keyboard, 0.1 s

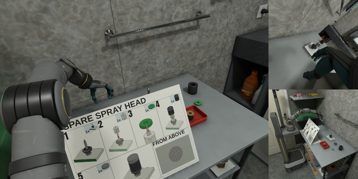R -186 407 564, 0 100 0, 84 0 54, 50, tips 12 8 105, 18 70 105, 3 71 105. Base. Camera 575, -6 55 83, 99 10 0

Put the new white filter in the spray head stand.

> a1 B 0 21 0.0
